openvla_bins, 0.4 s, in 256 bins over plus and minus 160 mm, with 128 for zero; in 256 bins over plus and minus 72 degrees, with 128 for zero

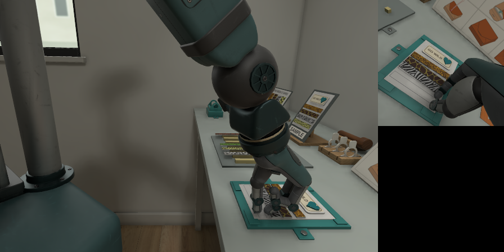R 129 139 367, -23 87 43, 97 21 8, 0, tips 15 37 124, 16 56 125, 6 44 74. Base. Camera 1107, 2 -96 -28

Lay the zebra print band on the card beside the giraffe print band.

127 125 127 128 128 128 0 128 128 128 128 128 128 128 128 128 128 128 128
